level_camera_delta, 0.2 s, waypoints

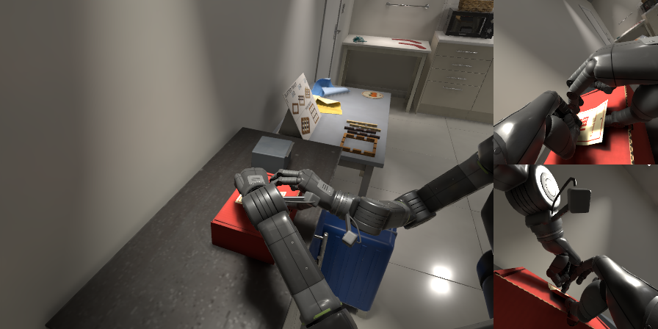R 82 481 618, -81 47 35, -42 -88 20, 35, tips 15 20 123, 23 70 125, 6 70 125, -10 41 62, -22 40 56. L 31 502 636, -7 88 47, 11 48 -87, 0, tips 21 -44 80, 18 -49 125, 7 -44 75, -10 -40 66, -22 -39 60. Base. Camera 587, 1 54 84, 100 -2 0

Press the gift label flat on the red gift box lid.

R501499499500500500506t502494500i500501500r500500503l500500502 L504505499499500500500t500500500i500502499m500500500r500500500l500500499 B500500500
